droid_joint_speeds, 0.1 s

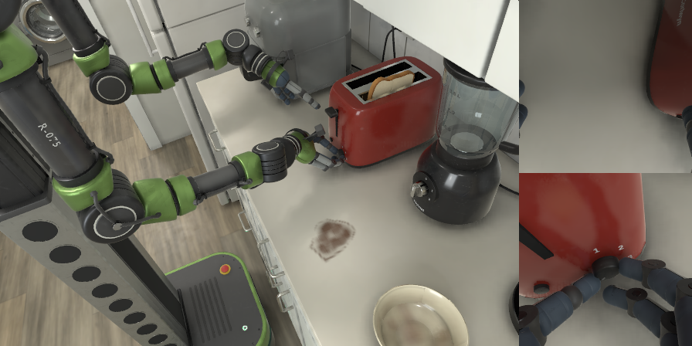R joints -13 -8 85 72 -25 46, 569 -95 936, 79 -5 -61, -21 -96 -19, 7, tips 0 -13 144, 12 19 146, -12 4 143. L joints -1 -3 95 60 -60 80, 565 100 989, 51 -21 -84, 18 -92 34, 126, tips 0 75 145, 12 -74 147, -12 -74 147. Torso joints 813. Camera 251 -708 1623, 12 68 -72, 92 -34 -17

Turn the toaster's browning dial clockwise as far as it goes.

[0.37, 0.08, -0.22, 0.82, -0.68, -0.09, 1.00, 0.000, 0.000, 0.000, 0.000, 0.000, 0.000, 0.000, 0.000, 0.000, 0.00, 0.00, 0.00, 0.00, 0.00, 0.00, 0.00, 0.000, 0.000, 0.000, 0.000, 0.000, 0.000, 0.000, 0.000, 0.000, 0.000]
